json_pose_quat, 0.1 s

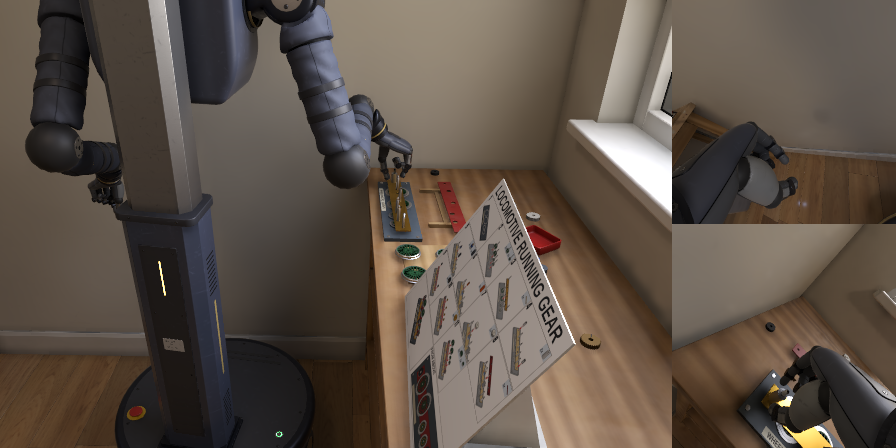R 372 -421 805, 1 -3 -100, 40 -91 3, 16, tips 15 26 125, 15 69 125, 6 43 74, -10 40 66, -22 39 60. L 204 317 706, 0 0 -100, -70 -72 0, 10, tips 15 -29 124, 15 -64 126, 6 -44 74, -10 -40 66, -22 -39 59. Base. Camera -1017 -492 1418, 86 14 -49, 17 -99 1
{"right": {"position": [0.372, -0.421, 0.805], "rotation": [0.016, 0.978, 0.207, -0.001], "gripper": 0.016, "thumb": [0.015, 0.026, 0.125], "index": [0.015, 0.069, 0.125], "middle": [0.006, 0.043, 0.074], "ring": [-0.010, 0.040, 0.066], "little": [-0.022, 0.039, 0.060]}, "left": {"position": [0.204, 0.317, 0.706], "rotation": [0.002, 0.926, -0.377, 0.000], "gripper": 0.010, "thumb": [0.015, -0.029, 0.124], "index": [0.015, -0.064, 0.126], "middle": [0.006, -0.044, 0.074], "ring": [-0.010, -0.040, 0.066], "little": [-0.022, -0.039, 0.059]}, "base": [0.000, 0.000, 0.000]}

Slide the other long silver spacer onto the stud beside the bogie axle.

{"right": {"position": [0.372, -0.421, 0.819], "thumb": [0.015, 0.025, 0.125], "index": [0.015, 0.070, 0.125], "middle": [0.006, 0.044, 0.074], "ring": [-0.010, 0.040, 0.065], "little": [-0.021, 0.039, 0.060]}, "left": {"position": [0.204, 0.317, 0.707], "index": [0.015, -0.064, 0.125], "little": [-0.021, -0.039, 0.059]}}
